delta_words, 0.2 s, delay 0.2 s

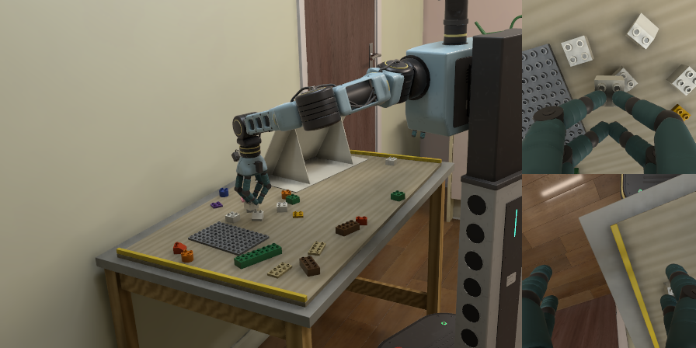R 579 582 2078, 0 100 0, -79 0 -61, 112, tips 19 -66 131, 19 66 131, -19 66 131, -19 -66 131. L -62 617 1591, 1 100 1, 82 -1 57, 5, tips 18 11 130, 19 -11 131, -19 -6 129, -19 6 129. Base. Camera 1465, -2 32 95, 100 7 0

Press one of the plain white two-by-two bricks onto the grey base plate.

R right 0 L left 85 down 3 near 77 ccw 8 close 5t500492497i500515493m500509496r500491496 B500500500
